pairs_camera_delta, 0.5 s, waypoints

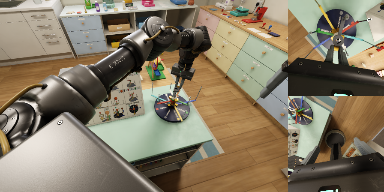R 327 17 269, 0 67 74, 81 44 -39, 110. L 198 -59 734, -5 72 69, -86 -38 34, 15. Base. Head 36 48. Camera 683, 0 -67 -74

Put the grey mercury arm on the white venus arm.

R: position x=+0 y=+0 z=+0 rotation rx=-0.1 ry=+0.0 rz=+0.0 | L: position x=-1 y=+29 z=+32 grip=-8 | base forward=+0 left=+0 turn_left=+0.0 | head pan=-0.4 tilt=-0.1
